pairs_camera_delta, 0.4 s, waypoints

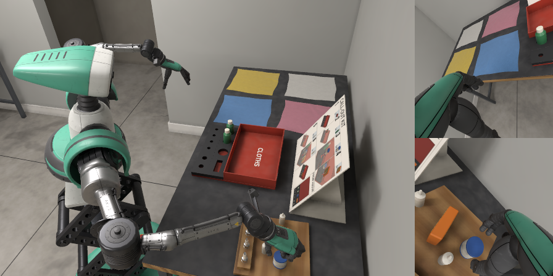R 222 344 991, 4 78 63, 100 -2 -4, 55, tips 14 12 124, 24 82 126, 6 82 126, -10 40 66, -21 39 59. L -149 -256 1579, 5 78 62, -95 22 -20, 96, tips 15 12 123, 21 -106 124, 4 -106 125, -13 -107 122, -28 -104 102. Base. Camera 975, -5 -78 -63

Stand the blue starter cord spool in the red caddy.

R: position x=+3 y=+21 z=+18 rotation rx=+0.2 ry=+0.3 rz=-0.4 thumb thumb_x=+0 thumb_y=+0 thumb_z=+0 index index_x=+0 index_y=+0 index_z=+0 middle middle_x=+0 middle_y=-1 middle_z=+0 ring ring_x=+0 ring_y=+0 ring_z=+0 little little_x=+0 little_y=+0 little_z=+0 | L: position x=+0 y=+0 z=+0 | base forward=+0 left=+0 turn_left=+0.0
